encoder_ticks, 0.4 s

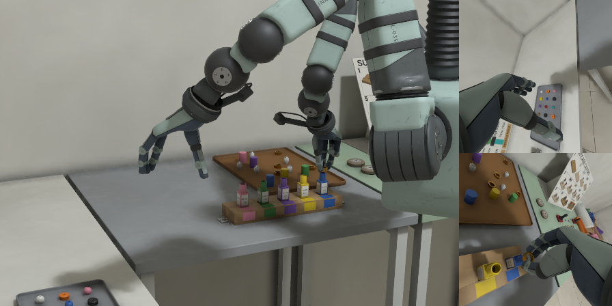R joints 145 6 21 136 54 -20 99, 341 -297 900, 1 0 -100, -15 -99 0, 14, tips 12 25 104, 20 51 105, 5 52 105, -8 36 47. L joints 170 -13 -36 129 -34 -11 -11, 433 288 1053, 0 0 -100, -100 0 0, 81, tips 13 10 103, 18 -89 104, 3 -89 105, -11 -90 102. Torso joints 680. Base. Camera -109 1373 1444, 36 -89 -29, -92 -38 0
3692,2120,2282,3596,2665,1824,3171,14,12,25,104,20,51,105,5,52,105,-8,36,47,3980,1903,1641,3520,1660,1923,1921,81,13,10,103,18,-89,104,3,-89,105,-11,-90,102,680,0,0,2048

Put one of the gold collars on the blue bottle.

3682,2120,2279,3592,2664,1828,3177,0,13,35,101,19,47,104,5,47,103,-8,36,47,3980,1903,1641,3520,1660,1923,1921,81,13,10,103,18,-89,104,3,-89,105,-11,-90,102,680,0,0,2048
